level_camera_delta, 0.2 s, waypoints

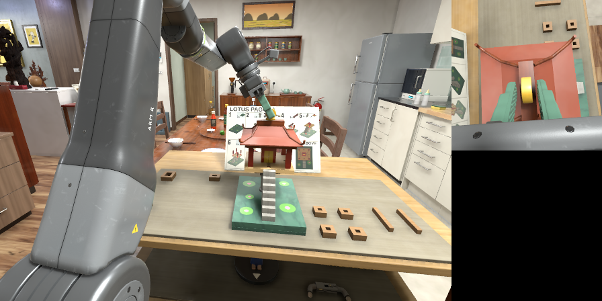R 135 134 701, 50 86 -6, -12 0 -99, 26. Base. Camera 1299, 0 34 94, 100 0 0

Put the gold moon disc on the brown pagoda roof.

R497496500500500500500 B500500500
